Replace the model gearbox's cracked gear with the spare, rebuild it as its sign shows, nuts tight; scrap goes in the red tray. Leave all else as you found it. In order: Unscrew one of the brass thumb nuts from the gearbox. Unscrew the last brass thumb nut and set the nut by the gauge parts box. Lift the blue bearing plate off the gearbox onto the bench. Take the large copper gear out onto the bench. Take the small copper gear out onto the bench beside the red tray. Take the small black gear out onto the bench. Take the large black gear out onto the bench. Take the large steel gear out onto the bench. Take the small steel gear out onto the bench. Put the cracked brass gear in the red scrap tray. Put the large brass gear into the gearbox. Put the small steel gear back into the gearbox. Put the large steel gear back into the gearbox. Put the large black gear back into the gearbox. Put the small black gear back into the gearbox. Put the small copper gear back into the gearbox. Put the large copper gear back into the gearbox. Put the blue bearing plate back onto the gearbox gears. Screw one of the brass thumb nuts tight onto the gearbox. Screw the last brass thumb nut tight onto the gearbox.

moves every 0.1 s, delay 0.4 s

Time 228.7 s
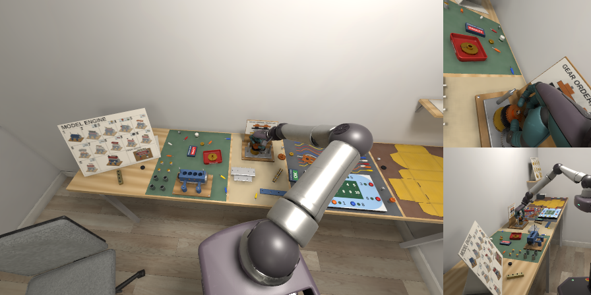C551 R551700414498600502435498576015t517526607i518568608m507543571r490541562l478540556e588592328

R539482493r500499501l501500501
R554489491
R562495490r500499501l501499501
R566499489
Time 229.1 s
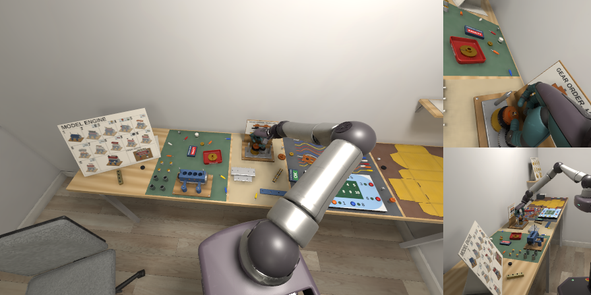C551 R552695414498600502435498576015t517526607i518568608m507543574r490542564l478540558e588589327

R565507489
R560520490
R549534491
R535544493
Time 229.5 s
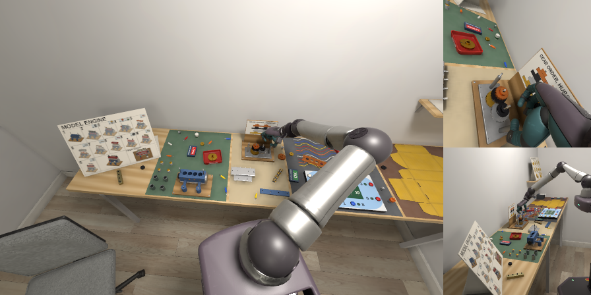C551 R569692411498600502435498576015t517526607i518568608m507543574r490540565l479539559e593588321

R521546495
R510541497
R504531498
hold
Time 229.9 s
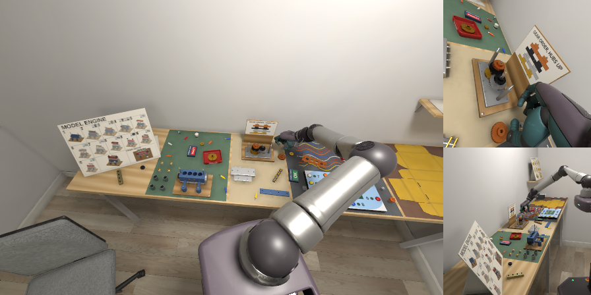C551 R587698409498600502435497576014t517526607i518568608m507543574r490540566l479539560e599597316

hold
hold
hold
hold
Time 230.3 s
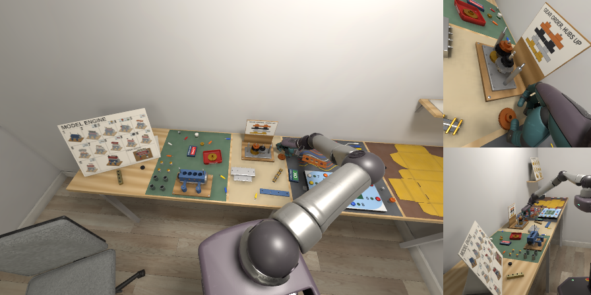C551 R591711408498600501435498576014t517526607i518568608m507543574r490540566l479539560e601609317

R499505499
R499511498
R499515498
R500515498
R500511499
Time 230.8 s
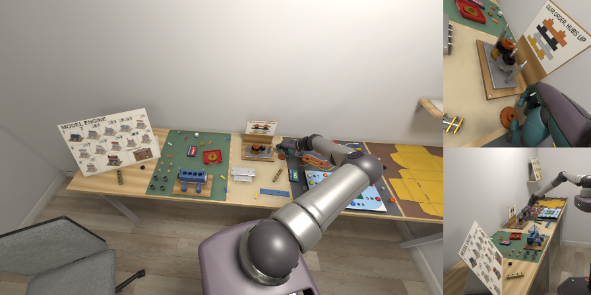C551 R591712408498600501435498576014t517526607i518568608m507543574r490540566l479539560e601610318

R500507499t500505500i500494500
hold
R499501499501501500500i500494500
Rt500499500i501495500
